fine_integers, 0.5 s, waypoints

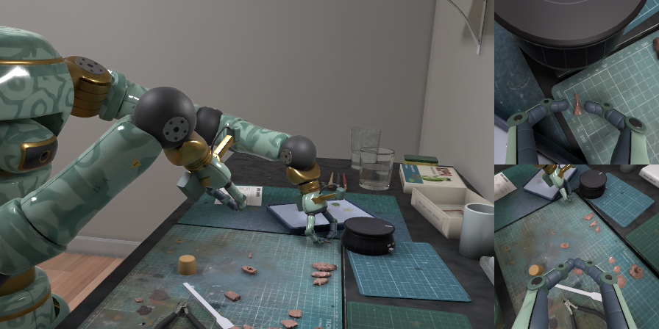R 480 12 878, 18 64 -74, 96 -28 0, 0, tips 0 -6 96, 0 2 96. L 540 266 740, 42 -13 -90, -29 -96 1, 14, tips 0 12 84, 0 -12 84. Camera 746 -514 1081, -42 88 -24, 90 43 2
48039,1233,87787,-20690,-15521,-7919,0,0,-622,9568,0,165,9622,53988,26564,74029,29617,-4312,6828,1375,0,1222,8367,0,-1243,8413

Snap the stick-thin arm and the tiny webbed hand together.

48076,1228,87758,-20695,-15438,-8010,11,0,-374,9443,0,-396,9378,53918,26544,73867,29562,-4583,6806,0,0,592,8410,0,-515,8446
